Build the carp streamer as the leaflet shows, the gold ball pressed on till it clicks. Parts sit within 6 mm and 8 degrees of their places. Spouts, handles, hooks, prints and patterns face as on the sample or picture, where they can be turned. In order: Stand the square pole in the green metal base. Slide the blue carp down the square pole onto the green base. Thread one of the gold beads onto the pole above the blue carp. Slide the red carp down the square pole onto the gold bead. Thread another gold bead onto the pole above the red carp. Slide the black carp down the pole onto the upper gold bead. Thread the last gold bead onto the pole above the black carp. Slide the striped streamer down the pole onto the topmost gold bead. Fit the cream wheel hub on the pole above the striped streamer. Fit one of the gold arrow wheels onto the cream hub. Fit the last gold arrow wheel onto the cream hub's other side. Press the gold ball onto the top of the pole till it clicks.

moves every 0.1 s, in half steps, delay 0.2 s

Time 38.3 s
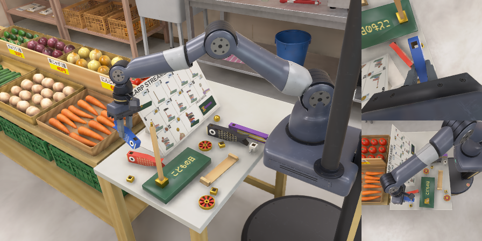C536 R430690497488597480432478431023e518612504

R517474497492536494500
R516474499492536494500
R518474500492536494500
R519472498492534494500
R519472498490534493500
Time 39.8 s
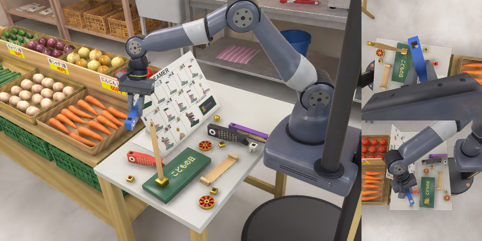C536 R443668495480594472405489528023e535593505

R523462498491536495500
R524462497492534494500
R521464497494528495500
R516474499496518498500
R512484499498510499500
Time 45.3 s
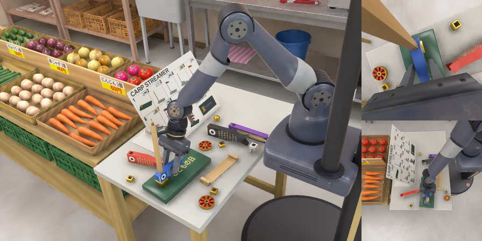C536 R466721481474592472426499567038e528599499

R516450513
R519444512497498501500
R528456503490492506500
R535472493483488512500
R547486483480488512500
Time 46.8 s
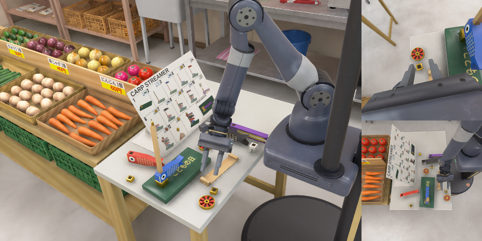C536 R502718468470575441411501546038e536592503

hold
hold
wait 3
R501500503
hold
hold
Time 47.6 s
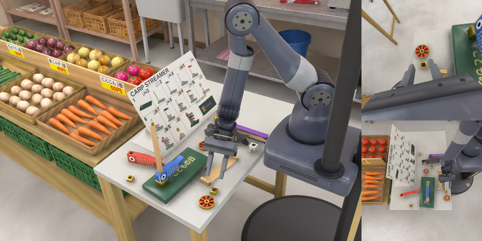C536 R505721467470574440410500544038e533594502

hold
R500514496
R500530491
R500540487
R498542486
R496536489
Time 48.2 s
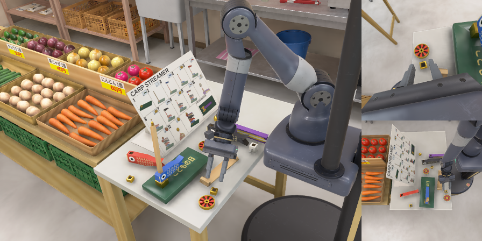C536 R505724466470574440410500544038e530598502

R497526492
R499518493
R498516495502500501500
R499510497
hold
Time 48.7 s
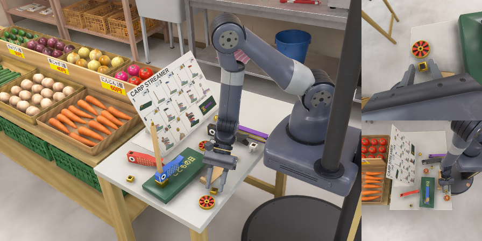C536 R504733463471574440410500544038e522606499

hold
R502498501500500500462
hold
hold
hold
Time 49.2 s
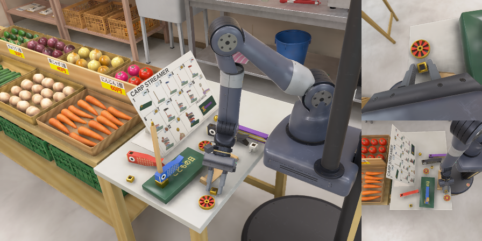C536 R504734462471575440410500544028e521607498

R502496501
R502484501
R502468501
R497448501498502499500
R489434499
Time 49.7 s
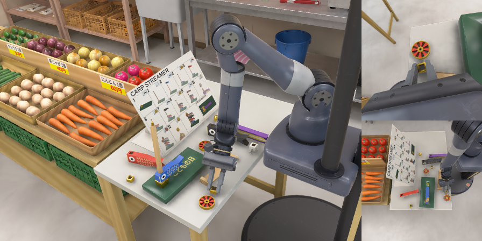C536 R503732462470575440410500544022e522606498

R481430502496504500500
R474432503494506499500
R476444503
R483464503
R493482501
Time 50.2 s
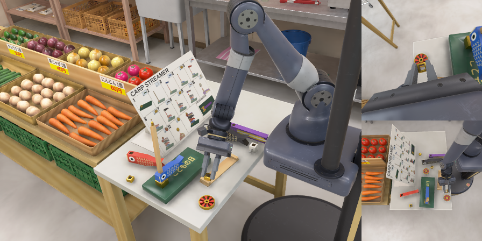C536 R499715462469573439412502547022e536592499

hold
hold
hold
R493482501498502499500
R484462501497502501500
R473440500497502501500
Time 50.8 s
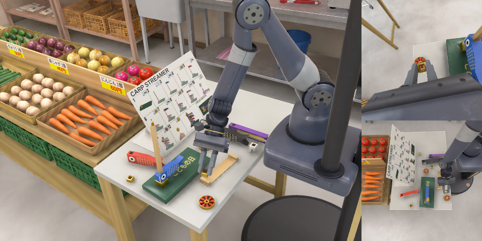C536 R497712462469573439412502547022e539589499

R464422500
R459410502500504500500
R456408502500506500500
R452404502502510501500
R451408504502512501500
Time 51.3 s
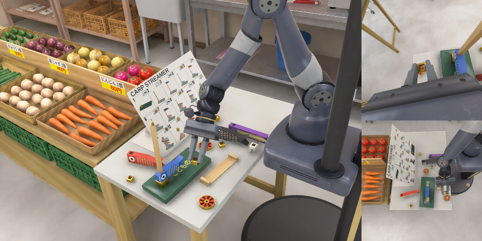C536 R489695462467572439413503550022e552581499

R450408506502514501500
R449410508503514499500
R448414509504516500500
R453420510504518502500
R465440507502514501500
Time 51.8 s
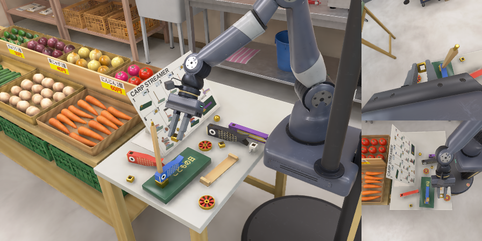C536 R475669463461573444419501559022e564576499

R477460506500510500500
R489482504
hold
hold
hold
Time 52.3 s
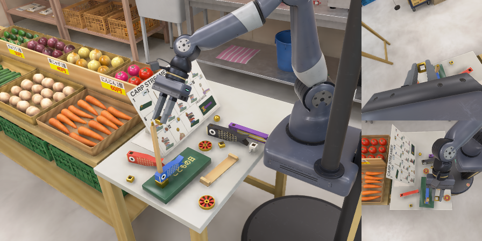C536 R467655465455574450426500567022e568575498

hold
hold
R504498502
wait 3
R492500512
R479502523
R471502530
R470504528
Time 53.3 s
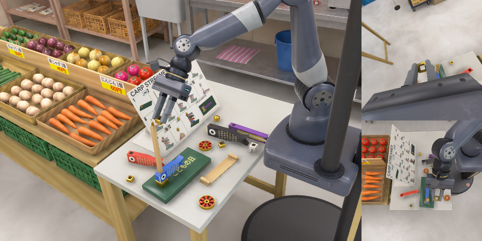C536 R466655466455574450426500567022e567575498

R478510520501500503500
R488516514
R496516507
R501516503
R502516501
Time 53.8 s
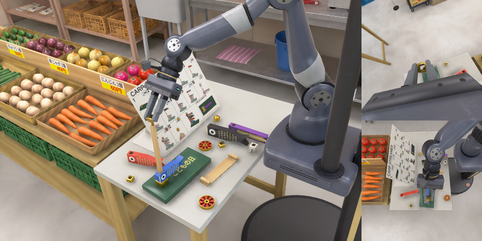C536 R459658472454573450426499567022e560577500

R504516502
R504516502
R502516501
R502518501
R503522499
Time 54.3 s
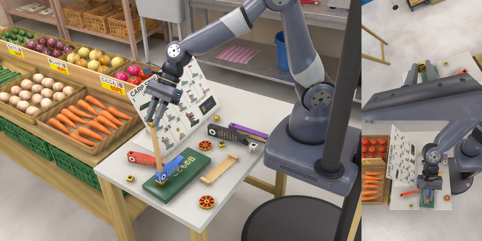C536 R459662472454573450426499567022e558578500

R502536501
R502552501
R502564501
R502568501
R502570501
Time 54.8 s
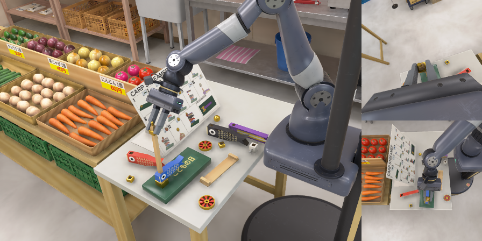C536 R459672472454574450426499567022e553581500

R502568501500500500500
R504568502
R504570502
R502570501
R502568501501500498500
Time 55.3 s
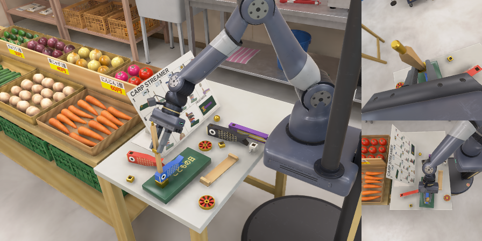C536 R459692472454574450426499567022e542587501

R504558502
R504546502
R504534502
R504524502
R504514502
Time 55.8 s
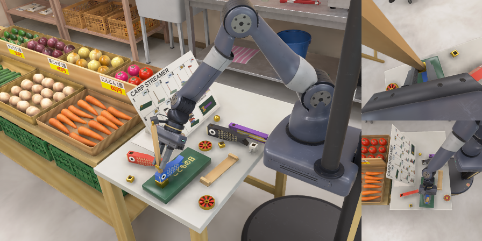C536 R458709472455574450426500567022e531596501

R504510502
hold
hold
hold
R502498501500500500500
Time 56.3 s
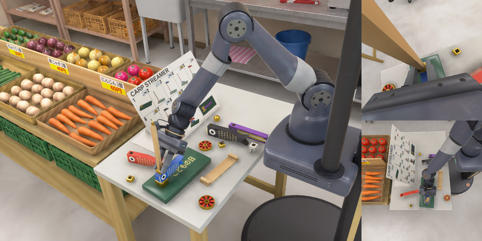C536 R458713471455574450426500567022e528599501

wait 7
R502498501500500500515
hold
hold
hold
R504494502
R512484511
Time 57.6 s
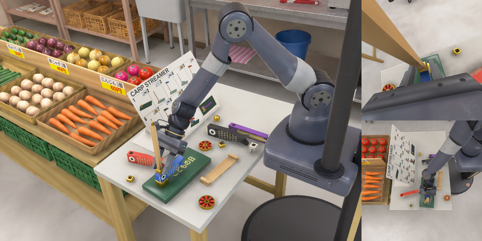C536 R458713471455574450426500567037e528599501

R520472522500500500508
R527460531501502498500
R526458538502506496500
R518470545504516493500
R504486549505528491500
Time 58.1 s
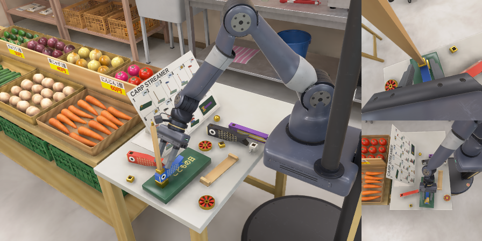C536 R462708476455574451426500568045e533594503

R489498548505534494500
R476502544506536496500
R467504539504536500500
R461506536504536502500
R459510537503538504500
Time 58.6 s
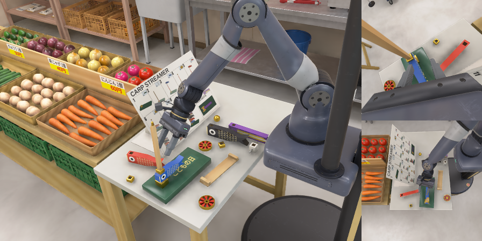C536 R461704488448579466446501584045e539590504

R454510537503538504500
R453512535502536505500
R451512534503536508500
R451514534503536508500
R451514531503536508500
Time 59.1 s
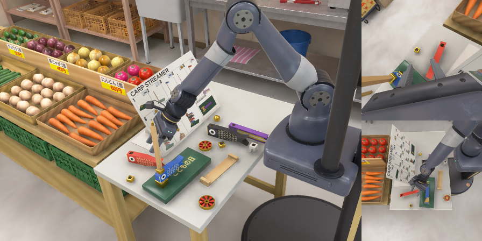C536 R448707498438577488478498598045e533594503

R451514531502536510500
R449516530501534512500
R449516530501534512500
R450516528500534513500
R452516525500532513500
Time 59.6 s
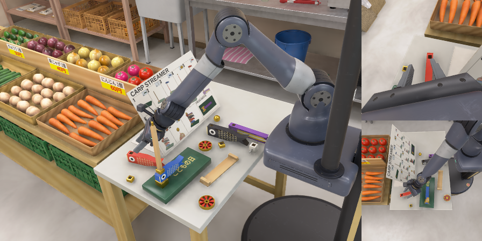C536 R434712507432572511512497599045e524603500

R458514521500530513500
R469510516499522511500
R482504509501514507500
R492500503
hold
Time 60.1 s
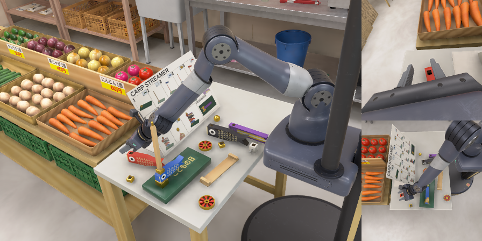C536 R422716513430565530540500592045e516615498

R502498501
hold
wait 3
R502496501
hold
hold
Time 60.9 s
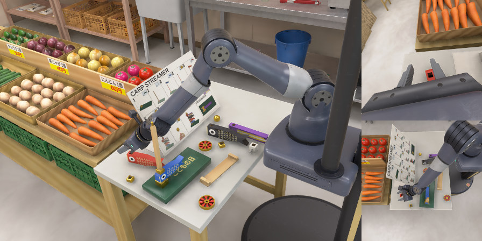C536 R420717513430564532542500591045e515616497

R505498498
R522498496498498499500
R545498491
R571498484498498499500
R585498478500498500500
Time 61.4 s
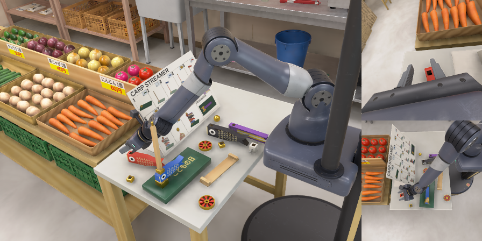C536 R423716513430564531541501591045e516615497

R573496479502498501500
R549498482501498503500
R524498492
R510498498
hold
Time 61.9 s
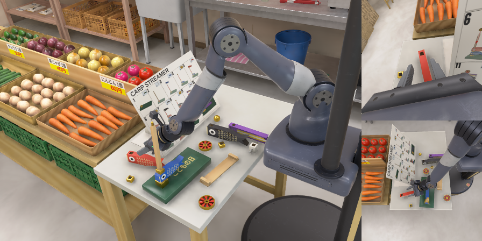C536 R440716507428563530539501592045e522607494

R502500501
hold
hold
hold
R501500503
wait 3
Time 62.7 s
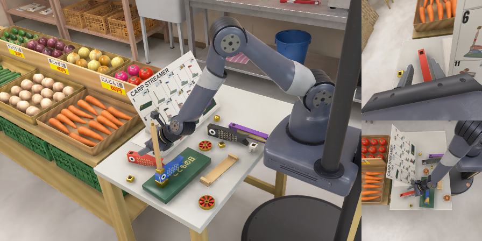C536 R441716508429563530540501592045e522606494

R498512504
R492526507
R487536509
R485540508
R487534507
R491524504
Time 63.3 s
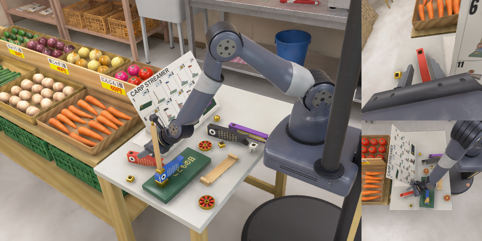C536 R438722509429563530540501592045e519611495

R494518504
R495516504
R496508503
hold
hold
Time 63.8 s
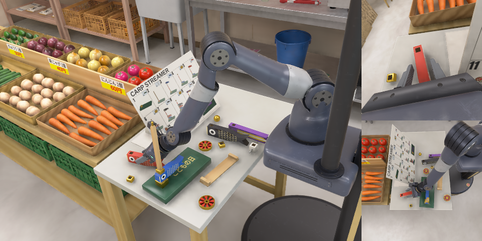C536 R435729510429563530540501592045e514618495

R504498502500500500460
R502498501500500500460
R502498501500500500460
R503498499500500500464
hold
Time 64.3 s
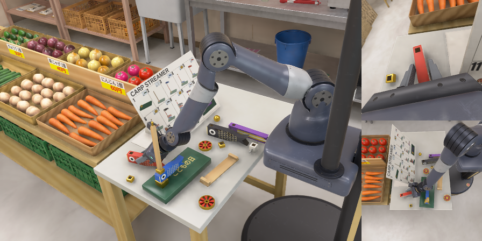C536 R435729510429563530540501592031e514618495

hold
R502496501
R502482501
R502464501
R504446497500496500500
R504432493501492498500
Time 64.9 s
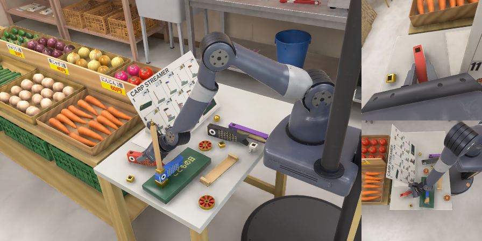C536 R435728510429563530540501592023e515617495

R507426486502484496500
R509428482502476496500
R510444485502480496500
R508462488501486498500
R505482494
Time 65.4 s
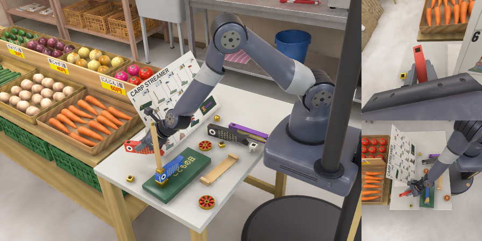C536 R436711507427564522528499596023e524603497

R503494499498498499500
hold
R502498501500500500500
hold
hold
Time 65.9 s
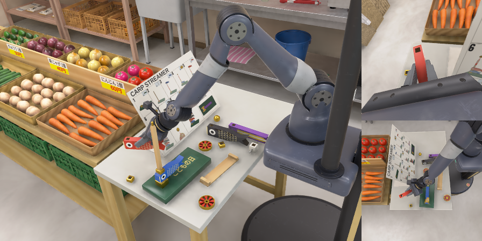C536 R437706506427566518522499598023e528600498

R505482496500494500500
R508460488501486498500
R516436481501478498500
R522416475499470497500
R528404472499466497500
R531400471500464500500
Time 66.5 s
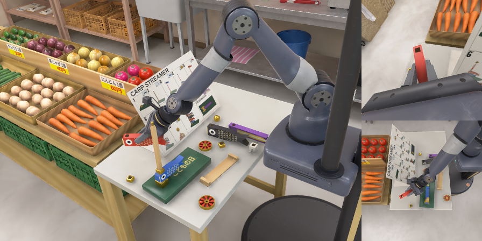C536 R439699503426566511512497599023e533594498

R532398469500464500500
R537400467497464501500
R542404465497464501500
R543412464497464501500
R547422461497464501500
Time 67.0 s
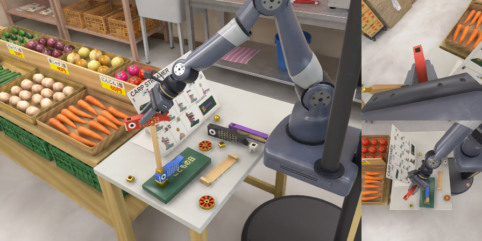C536 R448672495427567486479498598023e555580501

R550434458496462503500
R553448457496462503500
R556462457496462503500
R557480455496464503500
R555494458497468501500
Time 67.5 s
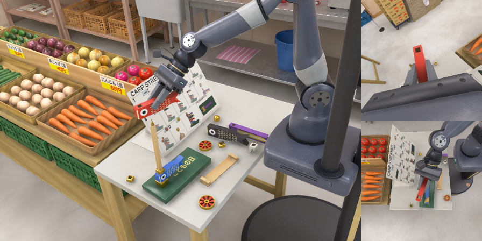C536 R461653484435565460447498585023e571574501

R544502466498476499500
R531506480498484499500
R516504490498492499500
hold
hold
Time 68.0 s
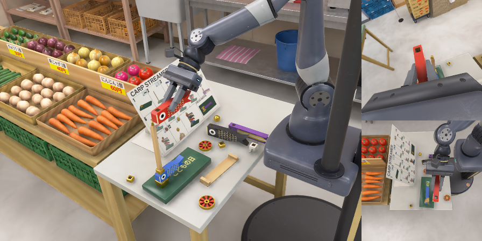C536 R474651474447564444427499568023e577573501

hold
R489500512
R477500524499500502500
R469502529
R470506528499500502500
R478510520
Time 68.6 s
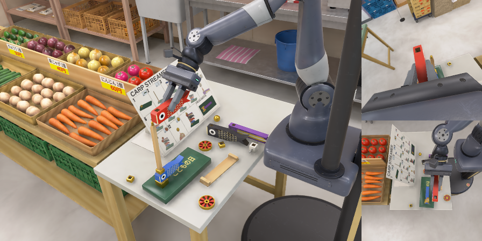C536 R472651476448564443426500567023e574573502

R489516512
R497518505
R501516503
R502516501
R503518499
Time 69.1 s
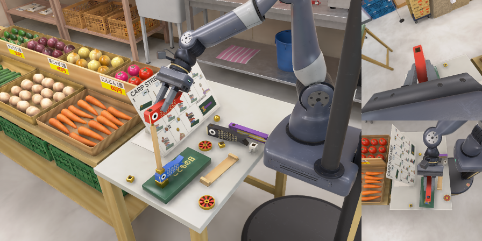C536 R466655480448563443426499567023e567575503

R503518499
R504516502
R504520502
R502528501
R500546500
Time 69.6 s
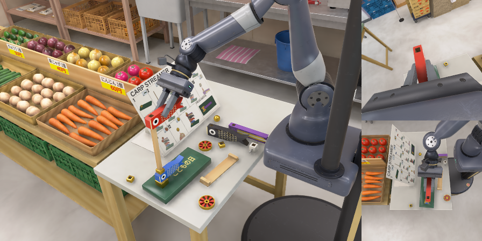C536 R466660480448563443426499567023e565576504

R500562500
R503570499
R503572499
R502572501501500498500
R500572500
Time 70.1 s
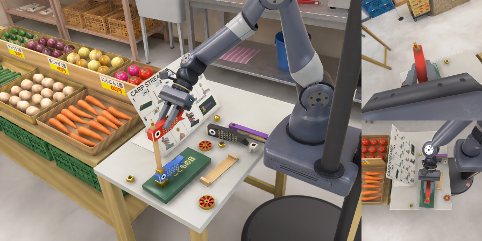C536 R466674480448563443426499567023e556580505

R501572498
R503570499
R502560501
R502552501
R502538501
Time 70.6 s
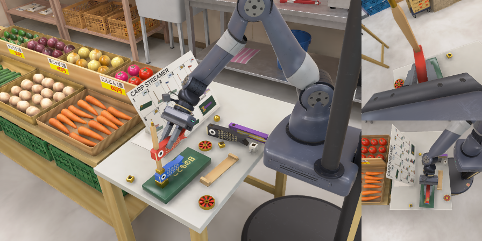C536 R466694479448564443426500567023e542588507

R502526501
R502516501
R502510501
hold
hold
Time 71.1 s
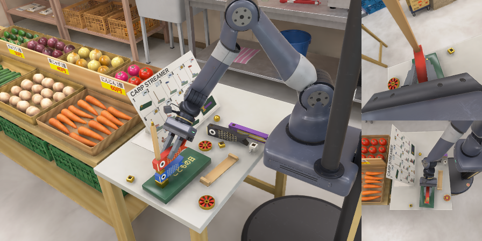C536 R465704479448564443426500567023e534594508

hold
hold
R503500499500500500515
hold
hold
